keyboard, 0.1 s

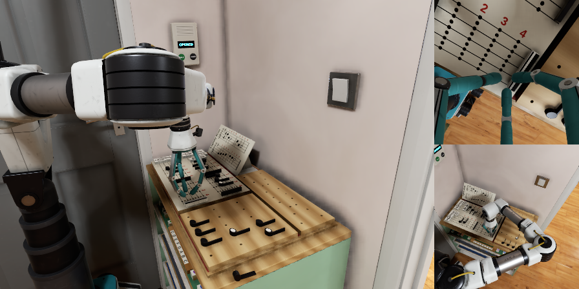R -114 403 702, 0 100 0, 43 0 -90, 17, tips 0 -15 199, 13 8 199, -13 7 199. Base. Camera 1249, -2 34 94, 100 5 0

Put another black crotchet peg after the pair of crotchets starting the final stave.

> d9 f1 s21 e1 x1
